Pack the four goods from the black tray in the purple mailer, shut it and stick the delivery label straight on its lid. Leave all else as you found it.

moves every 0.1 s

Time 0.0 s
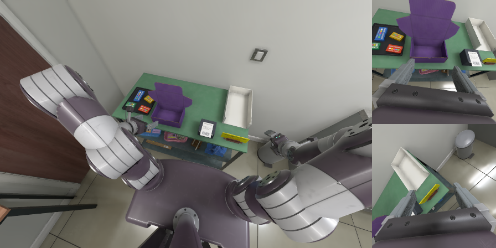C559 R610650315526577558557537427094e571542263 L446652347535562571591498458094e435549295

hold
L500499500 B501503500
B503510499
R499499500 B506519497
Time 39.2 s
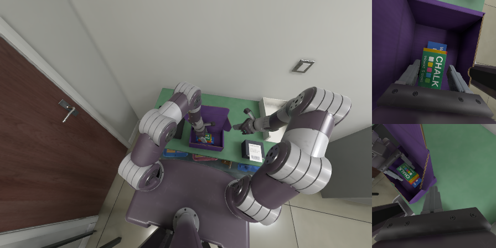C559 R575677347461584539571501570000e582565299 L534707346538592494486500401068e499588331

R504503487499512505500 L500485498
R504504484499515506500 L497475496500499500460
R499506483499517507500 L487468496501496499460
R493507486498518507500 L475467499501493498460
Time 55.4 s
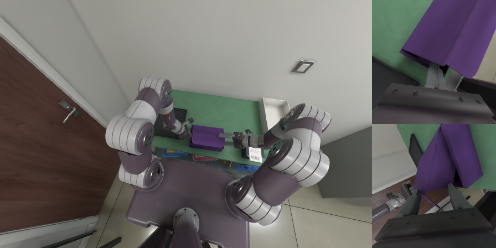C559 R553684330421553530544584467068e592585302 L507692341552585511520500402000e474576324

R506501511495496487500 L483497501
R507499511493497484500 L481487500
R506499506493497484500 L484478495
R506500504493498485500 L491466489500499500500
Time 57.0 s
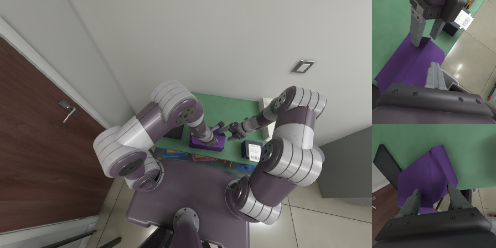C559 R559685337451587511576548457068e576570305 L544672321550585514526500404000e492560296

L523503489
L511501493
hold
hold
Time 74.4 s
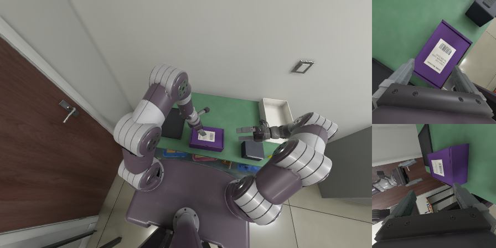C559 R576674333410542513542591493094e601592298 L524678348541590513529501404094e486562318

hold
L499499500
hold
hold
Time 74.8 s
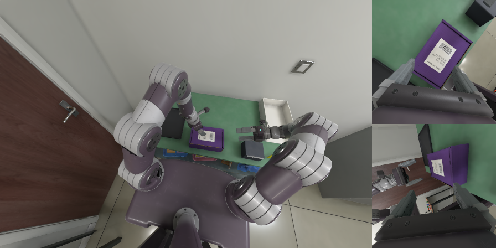C559 R576674333410542513542591493094e601592298 L523678348540591512529500404094e486562318

hold
hold
hold
hold
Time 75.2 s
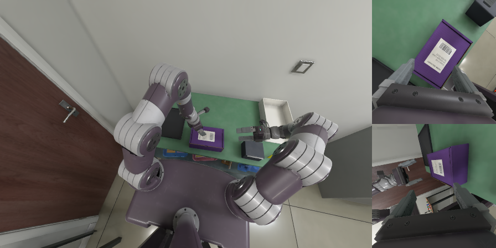C559 R576674333410542513542591493094e601592298 L523678348540591512529500404094e486562318

hold
hold
hold
hold
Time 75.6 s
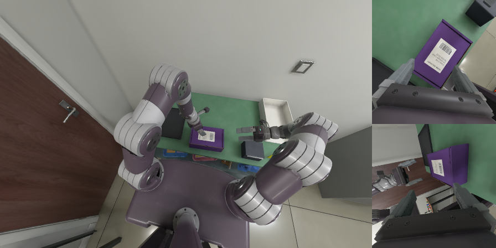C559 R576674333410542513542591493094e601592298 L523678348540591512529500404094e486562318

done
